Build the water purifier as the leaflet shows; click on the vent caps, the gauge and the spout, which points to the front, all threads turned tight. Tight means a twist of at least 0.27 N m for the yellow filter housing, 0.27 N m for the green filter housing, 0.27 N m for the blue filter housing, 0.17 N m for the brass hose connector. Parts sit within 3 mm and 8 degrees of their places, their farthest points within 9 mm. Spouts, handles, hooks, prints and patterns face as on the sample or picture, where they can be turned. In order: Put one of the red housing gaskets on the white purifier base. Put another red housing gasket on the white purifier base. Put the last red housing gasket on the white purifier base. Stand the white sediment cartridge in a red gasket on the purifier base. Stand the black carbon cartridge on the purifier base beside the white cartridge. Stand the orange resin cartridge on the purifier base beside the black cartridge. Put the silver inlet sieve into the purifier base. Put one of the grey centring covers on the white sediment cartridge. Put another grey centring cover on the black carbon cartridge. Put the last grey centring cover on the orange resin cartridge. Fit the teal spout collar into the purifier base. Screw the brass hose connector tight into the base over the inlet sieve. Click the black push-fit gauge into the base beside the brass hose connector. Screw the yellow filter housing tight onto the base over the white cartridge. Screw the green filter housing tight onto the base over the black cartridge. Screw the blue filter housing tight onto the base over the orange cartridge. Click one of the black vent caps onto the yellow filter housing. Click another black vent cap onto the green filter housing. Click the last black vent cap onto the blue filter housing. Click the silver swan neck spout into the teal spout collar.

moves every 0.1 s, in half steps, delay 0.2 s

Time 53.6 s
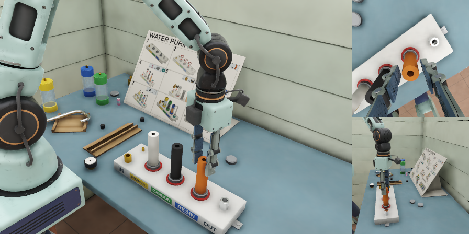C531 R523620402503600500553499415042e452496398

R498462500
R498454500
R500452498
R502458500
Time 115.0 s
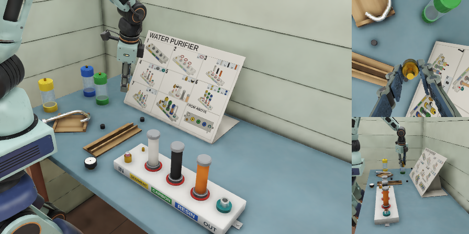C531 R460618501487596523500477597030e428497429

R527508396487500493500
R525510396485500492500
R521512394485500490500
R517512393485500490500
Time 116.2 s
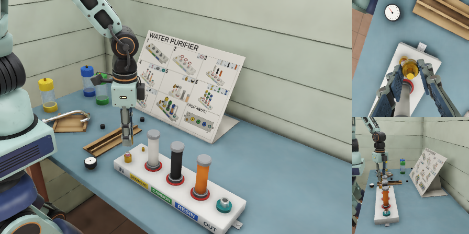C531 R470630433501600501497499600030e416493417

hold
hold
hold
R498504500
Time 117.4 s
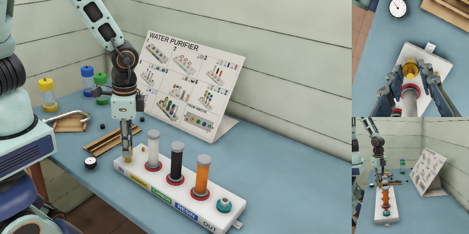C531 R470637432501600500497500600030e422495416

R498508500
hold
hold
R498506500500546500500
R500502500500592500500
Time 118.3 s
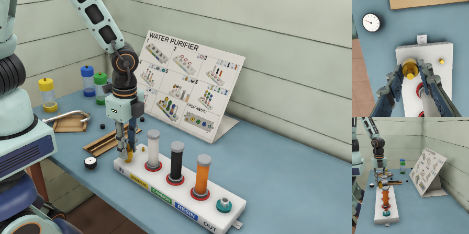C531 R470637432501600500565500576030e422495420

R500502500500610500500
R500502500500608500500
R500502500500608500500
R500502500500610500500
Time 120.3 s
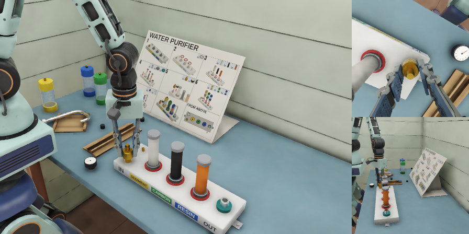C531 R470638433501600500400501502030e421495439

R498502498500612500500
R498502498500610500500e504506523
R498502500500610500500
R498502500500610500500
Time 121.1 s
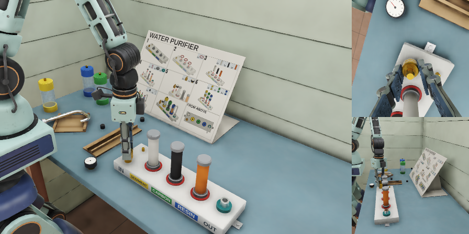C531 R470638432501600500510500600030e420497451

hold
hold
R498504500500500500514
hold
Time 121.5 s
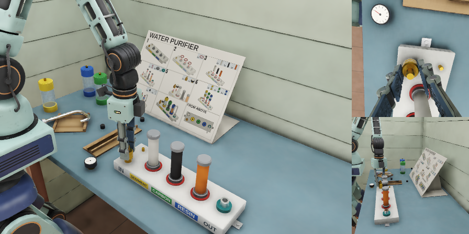C531 R470638432501600500528500596030e420499456

hold
hold
R500498500500478500500e501504510
R500498500500436500500
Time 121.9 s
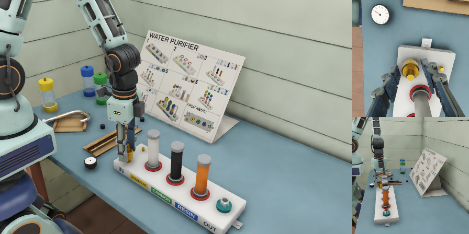C531 R470638433501600500528500596044e420499456

R500500500500406500500
R500500498500398500500
R502500500500396500500
R502500500500394500500
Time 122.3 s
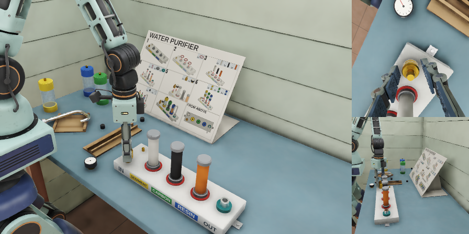C531 R470638432501600500478500597044e421498454

R500500500500396500500
R500500500500396502500
R500498500500396500500
R500500500500398500500
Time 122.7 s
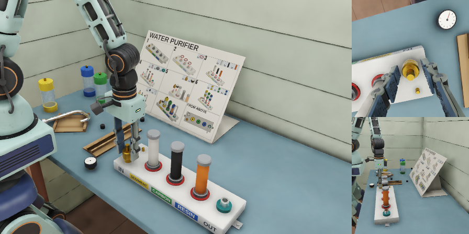C531 R470638432501600500415501552044e421496447

R500500500500398500500
R502500500500396500500
R500500500500396500500
R500500500500396500500
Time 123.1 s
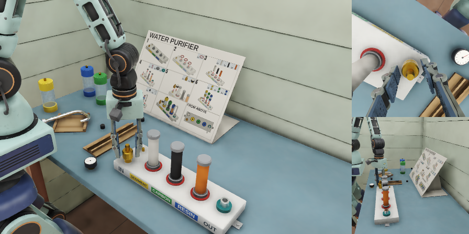C531 R471638432501600499406501467044e421495440

R500500500500396500500
R500500500500398502500
R500500500500398502500
R500500500500398500500
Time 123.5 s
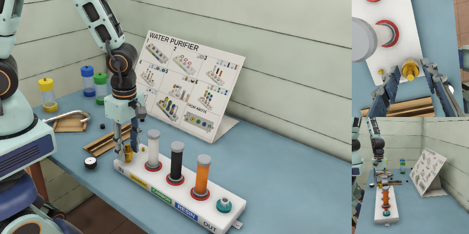C531 R470638432501600500457500410044e422495436

R500500500500396500500
R500500500500396500500
R500500500500396500500
R498500500500396500500
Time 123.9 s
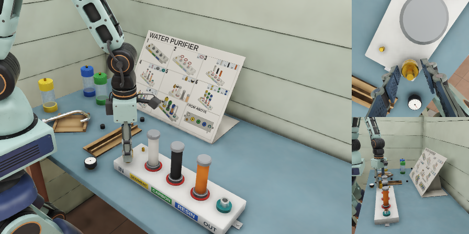C531 R471638432501600500533499406044e422494432

R500500502500396500500
R500500502500396500500
R500500500500396500500
R500500500500398500500
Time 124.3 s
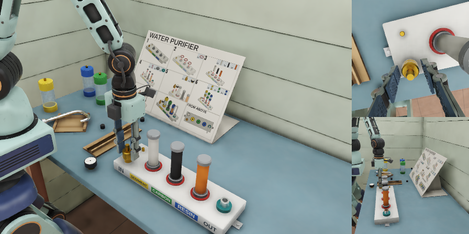C531 R470638433501600500591499458044e422494428

R500500500500398500500
R500500500500396500500
R500500500500396500500
R500500500500398500500
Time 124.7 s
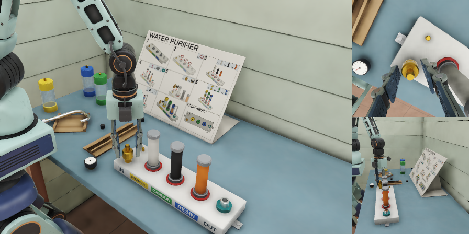C531 R470638433501600500594499534044e423494424

R500500498500398500500
R500500498500396500500
R500500500500396500500
R500500500500398500500
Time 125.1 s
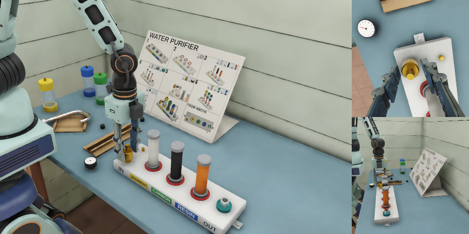C531 R470638432501600500542500591044e423495421

R500500500500418500500e500504478
R500500500500462500500
hold
hold
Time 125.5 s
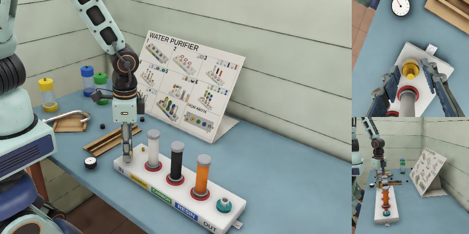C531 R470638432500600500488500599044e424495417

hold
R500500500500500500476
hold
hold
hold
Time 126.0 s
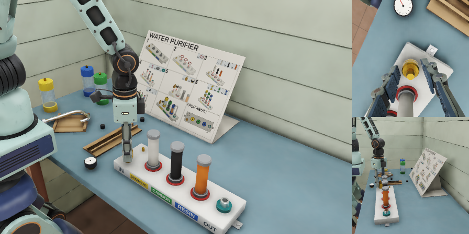C531 R470638432500600500487500599038e423495417

hold
hold
R500500500500524500500
R500500500500566500500
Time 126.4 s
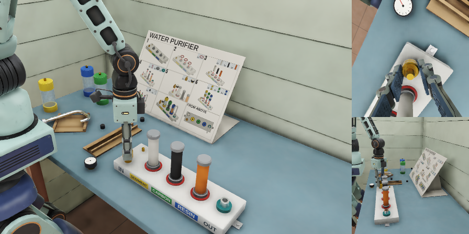C531 R470638432500600500487500599031e423495417

R500500500500594500500
R500500500500604500500
R500500500500604500500
R500500500500606500500
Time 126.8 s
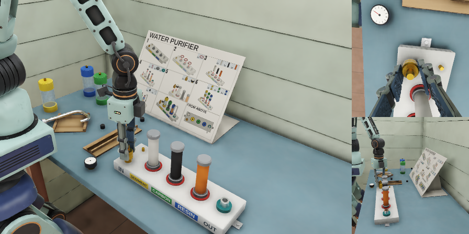C531 R470638432500600500546500589031e423495420

R500500500500604500500
R500500500500604500500
R500500500500604500500
R500500500500604500500
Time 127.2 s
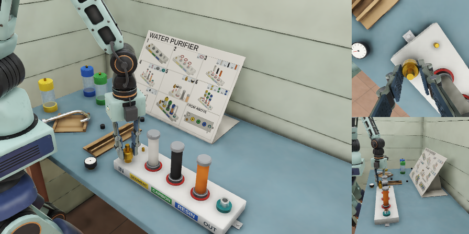C531 R470638432501600500596499529031e423495424

R500500500500604500500
R500500500500604500500
R500500500500602500500
R500500500500604500500
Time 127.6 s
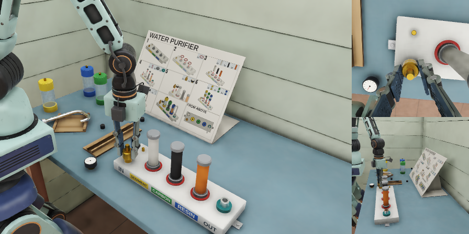C531 R470638432501600500588499453031e422494428

R500500500500606500500
R500500500500604500500
R500500500500604500500
R500500500500604500500
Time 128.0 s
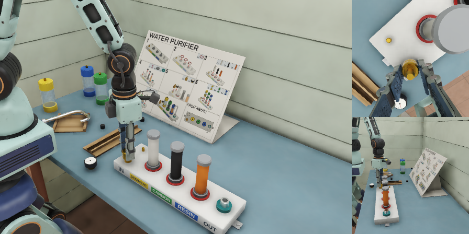C531 R470638432501600500538500407031e422495430

R500500500500606500500
R500500500500606500500
R500500500500604500500
R500500500500602500500
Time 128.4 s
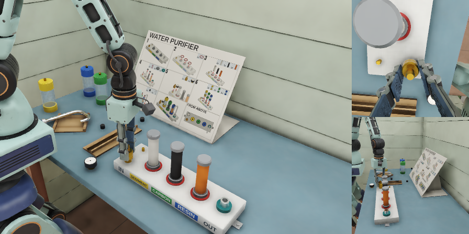C531 R470638432501600500451501413031e422495435

R500500500500602500500
R500500500500602500500
R500500500500602500500
R500502500500604500500
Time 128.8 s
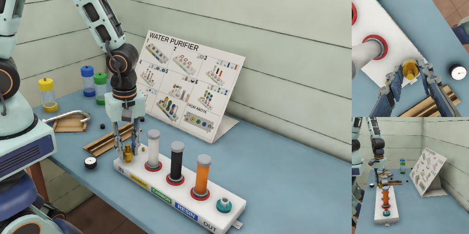C531 R470638433501600500404501472031e421495440

R500502500500606500500
R500502500500604500500
R500502500500604500500e500504520
R500502500500602500500
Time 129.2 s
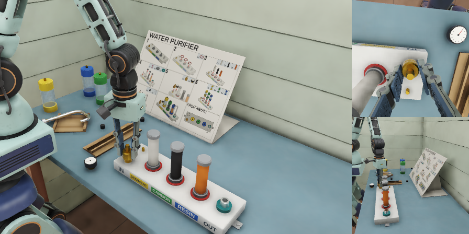C531 R470638433501600500413501549031e421496445

R498502500500606500500
R498502500500606500500
R498502500500604500500
R498502500500602502500
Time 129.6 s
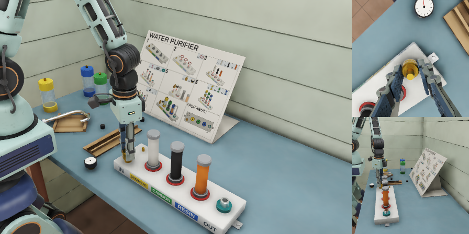C531 R470638433501600500473500596031e421498451

R500502500500580502500e502516540
R500500500500538500500
hold
hold
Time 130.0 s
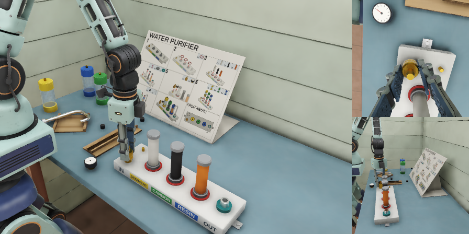C531 R470639432501600500527500596031e421500457

R500500500500500500513
hold
hold
hold
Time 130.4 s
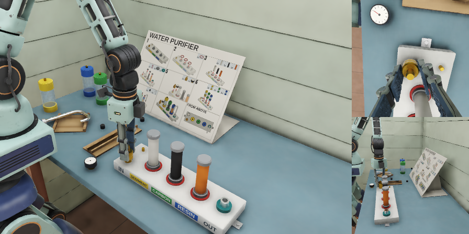C531 R470639433501600500529500596040e421500458

R500500500500492500500
R500500500500456500500
R500500500500416500500
R500500500500400500500
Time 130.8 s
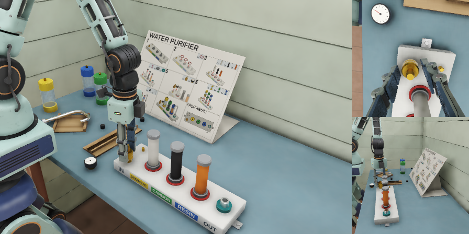C531 R470639433501600500514500599044e421500456

R500500500500396500500
R500500500500396500500
R500500498500394500500
R500500500500396500500
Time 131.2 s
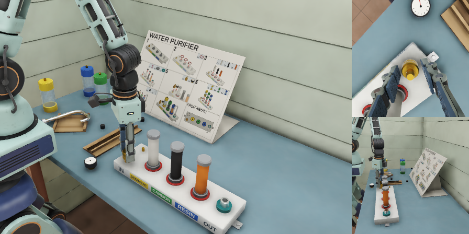C531 R470639433501600500441501581044e421497449

R500500500500398500500
R500498500500396500500
R500500500500396500500
R500500500500398500500
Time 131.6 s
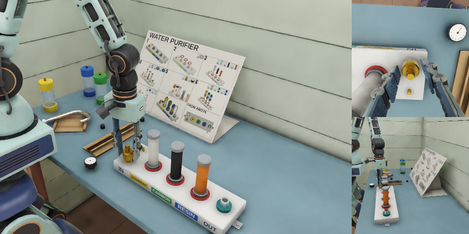C531 R470638432501600499401501515044e421496443

R500500500500398500500
R500500500500396500500
R500500500500396500500
R500500500500396500500
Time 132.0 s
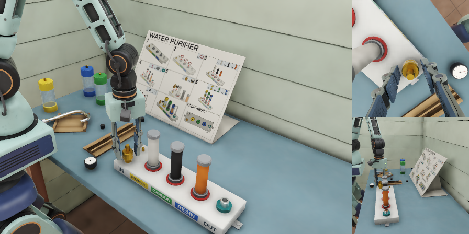C531 R470639432502600500414501449044e422495439

R500500500500398502500
R500500500500396502500
R500500500500396500500
R500500500500396500500
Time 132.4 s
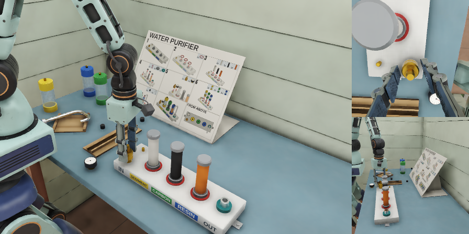C531 R470639432501600500475500403044e422495435

R500500500500396500500
R500500502500396500500
R500500500500396500500
R500500500500398500500
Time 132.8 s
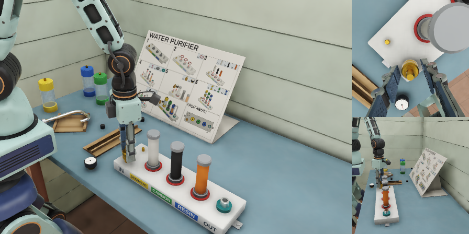C531 R471639433501600500560499420044e422495430

R500500500500396500500
R498500500500396500500
R498500500500396500500
R500500500500398500500
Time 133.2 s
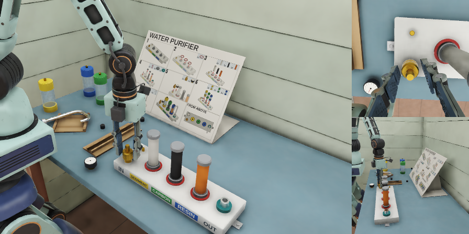C531 R470639432501600500599499486044e423495426

R500500500500398500500
R500500500500394500500
R500500500500396500500
R500500500500398500500
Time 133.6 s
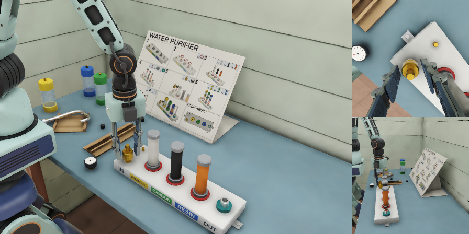C531 R470638432501600500580499560044e423495423

R500500500500396500500
R500500500500396500500
R500500500500404500500e503502472
R500500500500442500500
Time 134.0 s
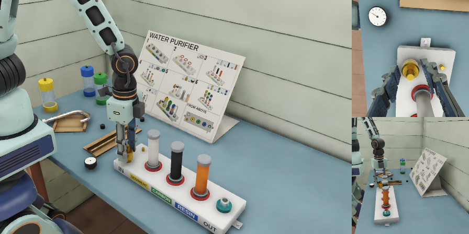C531 R470639432500600500523500597044e423495420

R500500500500480500500
hold
hold
R500500498502502500476
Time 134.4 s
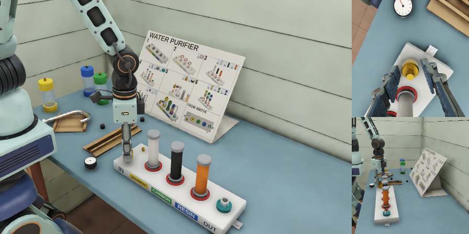C531 R470639433500600500487500599044e424496416

hold
R500500500500500500500
hold
hold
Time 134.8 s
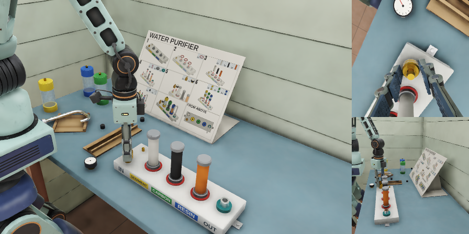C531 R470639432500600501487500599031e424496416

hold
R500500500500508500500
R500500500500544500500
R500500500500582500500
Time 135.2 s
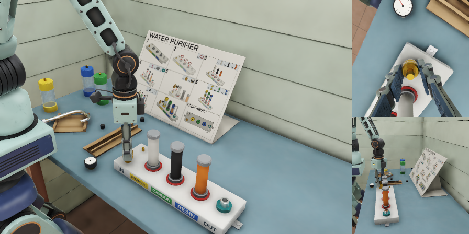C531 R470639432500600500489500599031e424496416

R500500500500600500500
R500500500500604500500
R500500500500604500500
R500500500500604500500
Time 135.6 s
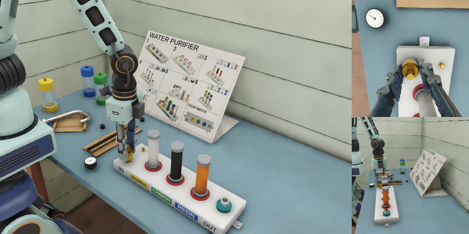C531 R470639432501600500547499588031e423495419

R500500500500604500500
R500500500500602500500
R500500500500604500500
R500500500500606500500
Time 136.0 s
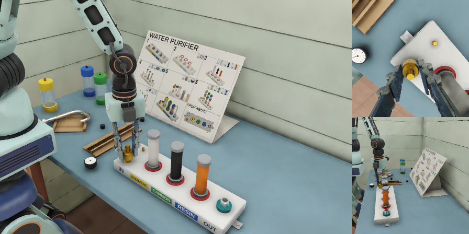C531 R470639432501600500595499530031e423495423

R500500500500604500500
R500500500500602500500
R500500500500602500500
R500500500502604500500
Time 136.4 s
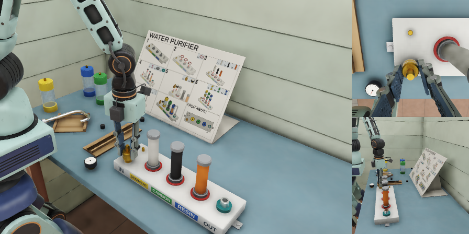C531 R470639433501600500583499444031e423495428

R500500500502604500500
R500500500500604500500
R500500500500604500500
R500500500500604500500
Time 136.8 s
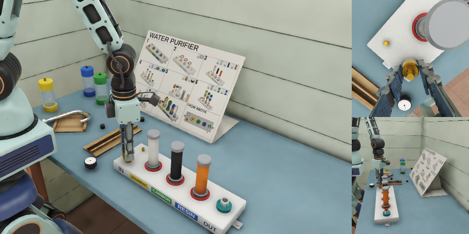C531 R470639432502600500519500402031e422495432

R500500500500602500500
R500500500502604500500
R500500500502602500500
R500500500500602500500
